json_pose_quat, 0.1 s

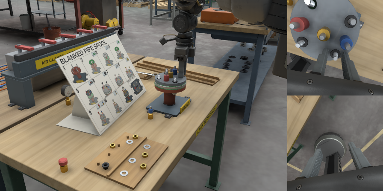R 426 -329 318, 0 0 -100, -27 -96 0, 57. L 570 53 141, 0 0 -100, 55 -83 0, 30. Base. Camera -201 807 541, 73 -53 -42, -59 -81 0
{"right": {"position": [0.426, -0.329, 0.318], "rotation": [0.000, -0.991, 0.135, -0.001], "gripper": 0.057}, "left": {"position": [0.570, 0.053, 0.141], "rotation": [0.000, 0.958, 0.288, 0.000], "gripper": 0.030}, "base": [0.000, 0.000, 0.000]}

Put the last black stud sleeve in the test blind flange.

{"left": {"position": [0.569, 0.054, 0.165]}}
